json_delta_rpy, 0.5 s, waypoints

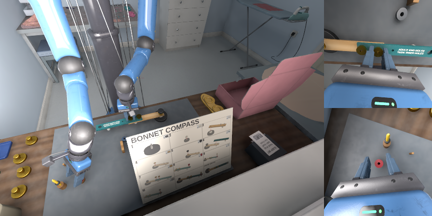R 544 -384 71, 15 -47 -87, -95 -31 0, 45. L 379 -75 71, 0 0 -100, -34 -94 0, 25. Base. Camera 855 -206 689, -54 38 -75, 53 85 4

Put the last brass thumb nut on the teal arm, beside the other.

{"right": {"position": {"x": 0.2, "y": -0.1, "z": -0.2}}, "left": {"position": {"x": 0.2, "y": 0.0, "z": -1.3}, "rotation": {"roll": -0.1, "pitch": 0.5, "yaw": -11.4}, "grip": 0.43}, "base": {"forward": -0.1, "left": 0.0, "turn_left": 0.0}}
